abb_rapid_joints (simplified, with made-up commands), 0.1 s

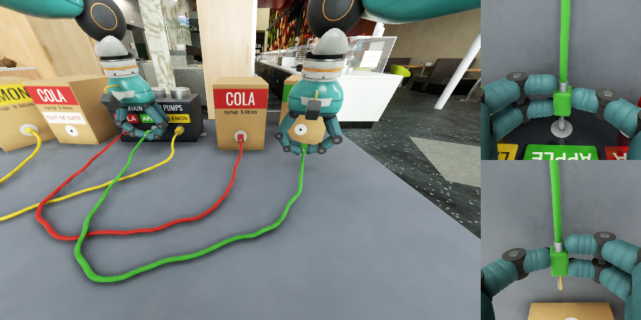R joints 94 54 -76 102 78 -81 -1, 505 -134 783, 7 -3 -100, 32 95 0, 9, tips 0 -15 129, 12 11 130, -12 11 130. L joints 101 63 -89 87 89 -66 -44, 582 235 783, 10 -2 -99, 4 100 -1, 9, tips 0 15 129, 12 -11 130, -12 -11 131. Torso joints 410. Base. Head 0 32. Camera 189 0 960, 85 0 -53, 0 -100 0
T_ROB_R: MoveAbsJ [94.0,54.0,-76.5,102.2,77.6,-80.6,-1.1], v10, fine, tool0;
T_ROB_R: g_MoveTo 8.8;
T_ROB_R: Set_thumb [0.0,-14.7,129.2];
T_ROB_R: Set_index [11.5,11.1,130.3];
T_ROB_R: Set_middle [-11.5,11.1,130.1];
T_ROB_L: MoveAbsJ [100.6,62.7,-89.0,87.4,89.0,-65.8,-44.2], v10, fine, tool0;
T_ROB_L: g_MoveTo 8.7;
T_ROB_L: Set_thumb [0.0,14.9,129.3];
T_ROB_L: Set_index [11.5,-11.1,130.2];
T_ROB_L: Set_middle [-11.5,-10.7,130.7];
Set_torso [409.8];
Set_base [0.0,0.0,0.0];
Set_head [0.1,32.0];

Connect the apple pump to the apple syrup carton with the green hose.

T_ROB_R: MoveAbsJ [94.0,54.0,-76.5,102.1,77.6,-80.6,-1.1], v10, fine, tool0;
T_ROB_R: g_MoveTo 0.0;
T_ROB_R: Set_thumb [0.0,2.3,116.4];
T_ROB_R: Set_index [11.5,-5.9,118.3];
T_ROB_R: Set_middle [-11.5,-3.6,121.5];
T_ROB_L: MoveAbsJ [100.6,61.7,-88.7,85.4,89.3,-66.1,-45.3], v80, fine, tool0;
T_ROB_L: g_MoveTo 0.0;
T_ROB_L: Set_thumb [0.0,-3.7,116.7];
T_ROB_L: Set_index [11.5,5.9,118.2];
T_ROB_L: Set_middle [-11.5,4.3,121.7];
